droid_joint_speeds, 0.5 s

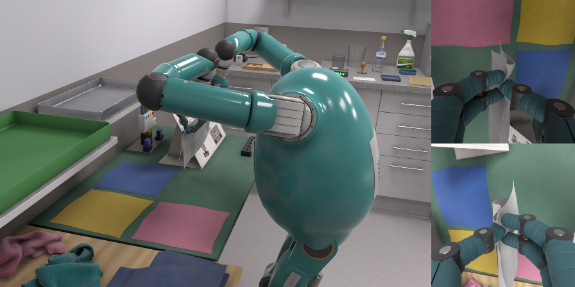R joints 104 70 -69 135 -86 88 89, 367 -147 287, 26 0 -97, -97 0 -26, 0, tips 0 -6 142, 12 6 144, -12 5 144. L joints 103 45 -63 124 -90 98 101, 367 39 285, 24 0 -97, 97 0 24, 0, tips 0 5 142, 12 -6 145, -12 -6 144. Torso joints 470. Base. Camera -131 1350 776, 27 -89 -36, -95 -31 3

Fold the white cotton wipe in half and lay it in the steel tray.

[0.29, -0.12, 0.12, -0.19, -0.02, 0.17, -0.02, 1.00, 0.000, 0.000, 0.000, 0.000, 0.000, 0.000, 0.000, 0.000, 0.000, 0.31, 0.24, 0.03, -0.01, 0.02, 0.04, -0.13, 1.00, 0.000, 0.000, 0.000, 0.000, 0.000, 0.000, 0.000, 0.000, 0.000, 0.000, 0.000, 0.000, 0.000]
